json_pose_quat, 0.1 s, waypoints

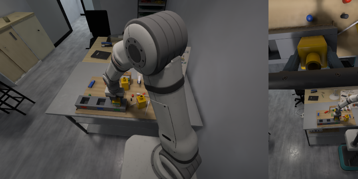R 373 317 882, 1 -1 -100, 2 -100 1, 54. Base. Camera -1 158 1489, 62 7 -78, 11 -99 0
{"arm": {"position": [0.373, 0.317, 0.882], "rotation": [0.003, 1.000, 0.008, 0.004], "gripper": 0.054}, "base": [0.000, 0.000, 0.000]}

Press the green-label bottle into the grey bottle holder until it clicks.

{"arm": {"position": [0.372, 0.317, 0.880], "rotation": [0.002, 1.000, 0.013, 0.000], "gripper": 0.040}}
